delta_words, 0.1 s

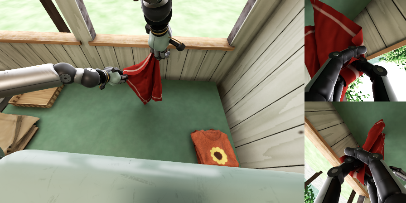R 46 320 457, 15 89 43, -53 44 -73, 0, tips 0 8 139, 23 -11 140, 0 18 151, -23 -12 141. L -162 486 492, 37 61 70, -60 -42 68, 0, tips 0 -2 142, 23 12 140, 0 -14 150, -23 13 139. Base. Head 5 57. Camera 801, 0 84 54, 100 0 0

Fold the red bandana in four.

R right 2 down 5 near 4 tipnear 1 ccw 7 tipright 1t500512491i500500500m500469486r500498499 L left 17 up 21 near 6 tipnear 2 cw 3 tipleft 6t500482487i500501499m500527488r500501499 B500500500 E500499
